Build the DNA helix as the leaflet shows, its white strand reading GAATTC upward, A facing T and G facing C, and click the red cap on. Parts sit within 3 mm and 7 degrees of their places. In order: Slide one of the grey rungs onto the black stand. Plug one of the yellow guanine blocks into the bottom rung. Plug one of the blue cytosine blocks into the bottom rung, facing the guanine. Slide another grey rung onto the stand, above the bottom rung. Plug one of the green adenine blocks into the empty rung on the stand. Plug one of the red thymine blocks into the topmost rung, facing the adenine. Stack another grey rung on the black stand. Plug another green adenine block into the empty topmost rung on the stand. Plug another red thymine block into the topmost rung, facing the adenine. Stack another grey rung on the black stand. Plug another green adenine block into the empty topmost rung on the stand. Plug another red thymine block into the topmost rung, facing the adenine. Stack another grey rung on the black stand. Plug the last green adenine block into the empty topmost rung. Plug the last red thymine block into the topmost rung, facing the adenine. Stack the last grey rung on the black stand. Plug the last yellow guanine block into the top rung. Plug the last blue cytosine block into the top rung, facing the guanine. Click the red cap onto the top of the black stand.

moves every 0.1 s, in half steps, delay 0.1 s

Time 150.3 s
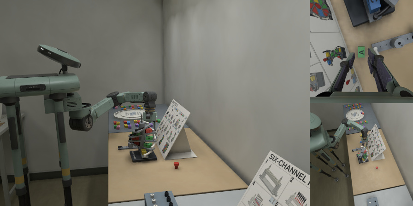C512 R486645669498599485401500514037e423598740

R502542500
R500534500
R500526500
R500516500
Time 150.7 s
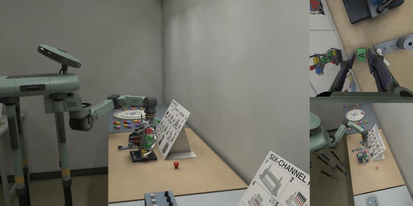C512 R486654669497599485401500515037e423602740

R500510500
R500506500
hold
hold
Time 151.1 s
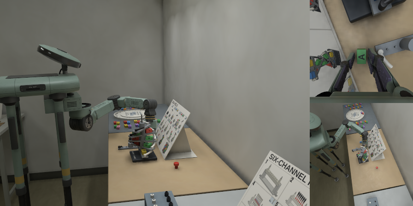C512 R486657669498599485401500515037e423604741

R500500500500500500464
hold
hold
hold
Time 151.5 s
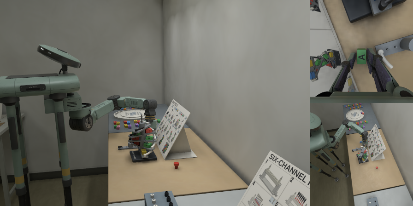C512 R486657669498599485401500515029e423604741

hold
hold
hold
hold
